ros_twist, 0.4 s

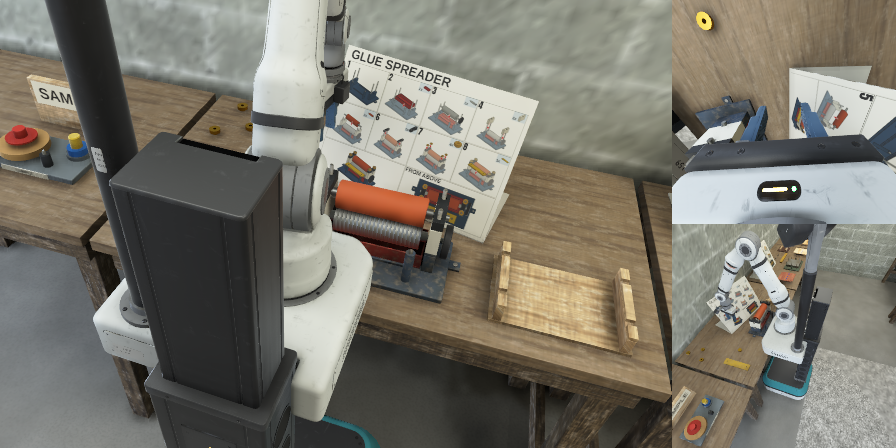R 459 68 151, 0 0 -100, 99 -14 0, 48. Base. Camera -502 -229 794, 72 19 -67, 31 -95 6

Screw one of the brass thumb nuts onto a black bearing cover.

twist: {linear: {x: 0.122, y: 0.191, z: -0.059}, angular: {x: -0.02, y: 0.00, z: 1.11}}
gripper: {position: 0.048}
cmd_vel: {linear: {x: 0.000, y: 0.000}, angular: {z: 0.000}}
